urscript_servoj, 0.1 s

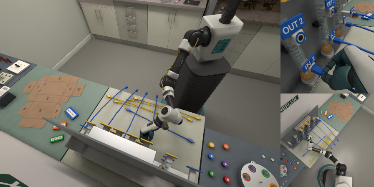R joints 29 32 78 -17 -77 116, 555 -595 924, 63 -22 -74, -32 -95 0, 0, tips 15 43 123, 16 58 125, 7 44 72, -10 40 64, -21 39 58. Torso joints 313. Base. Camera 728 -623 1679, -57 6 -82, 15 99 -4
servoj([0.5068, 0.5599, 1.3661, -0.2885, -1.3454, 2.0193])
rq_move(255)
set_thumb([0.015, 0.043, 0.123])
set_index([0.016, 0.058, 0.125])
set_middle([0.007, 0.044, 0.072])
set_ring([-0.010, 0.040, 0.064])
set_little([-0.021, 0.039, 0.058])
set_torso([0.313])
set_base([0.000, 0.000, 0.0000])

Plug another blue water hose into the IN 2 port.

servoj([0.4870, 0.5663, 1.3887, -0.2759, -1.3539, 2.0205])
set_thumb([0.018, 0.066, 0.112])
set_index([0.020, 0.036, 0.114])
set_middle([0.007, 0.043, 0.069])
set_ring([-0.010, 0.041, 0.061])
set_little([-0.021, 0.040, 0.055])
set_base([0.000, 0.000, -0.0001])
